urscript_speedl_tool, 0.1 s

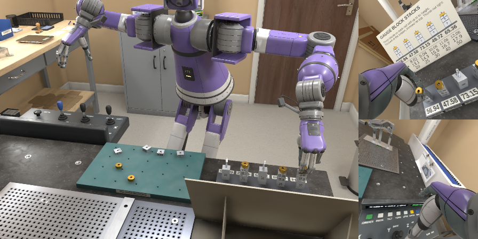R -409 422 1243, 0 100 0, -73 0 -68, 96, tips 15 -12 123, 21 106 124, 4 106 125, -13 107 122. L 356 595 779, 0 100 0, 8 0 100, 13, tips 16 -32 124, 24 -59 126, 6 -61 125, -10 -42 56. Camera 695, -1 48 87, 100 1 0

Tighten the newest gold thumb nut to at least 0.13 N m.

speedl(in_tool([0.000, 0.000, 0.000, 0.00, 0.00, 0.00]), a=5) # right
rq_move(0) # right
set_thumb([0.000, 0.000, 0.000]) # right
set_index([0.000, 0.000, 0.000]) # right
set_middle([0.000, 0.000, 0.000]) # right
set_ring([0.000, 0.000, 0.000]) # right
speedl(in_tool([0.001, 0.004, -0.008, -0.01, 0.02, 1.36]), a=5) # left
rq_move(255) # left
set_thumb([0.000, 0.000, 0.000]) # left
set_index([0.000, 0.000, 0.000]) # left
set_middle([0.000, 0.000, 0.000]) # left
set_ring([0.000, 0.000, 0.000]) # left
